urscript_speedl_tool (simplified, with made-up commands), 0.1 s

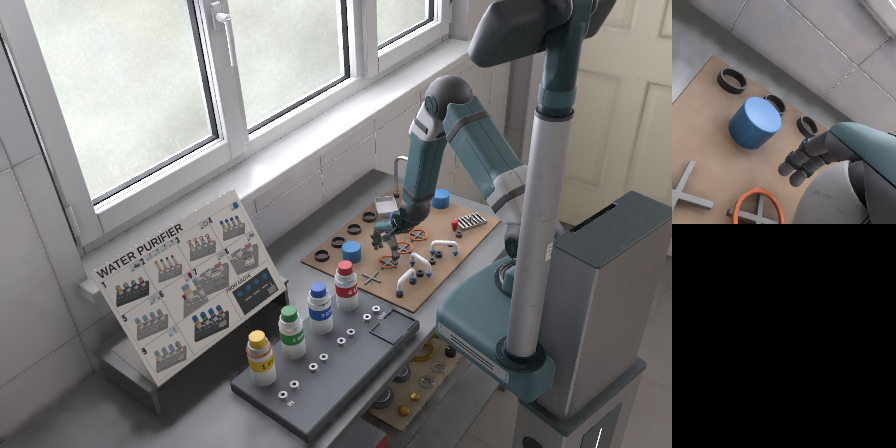R 73 1113 1445, 0 100 0, -51 0 86, 71, tips 15 4 124, 21 90 126, 4 90 126. Base. Camera 1166, -4 57 82, 100 6 0

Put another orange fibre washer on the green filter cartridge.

speedl(in_tool([0.000, 0.000, 0.030, 0.00, 0.00, 0.00]), a=5)
rq_move(66)
set_thumb([0.000, 0.000, 0.000])
set_index([0.000, 0.000, 0.000])
set_middle([0.000, 0.000, 0.000])
set_base([0.000, 0.000, 0.00])
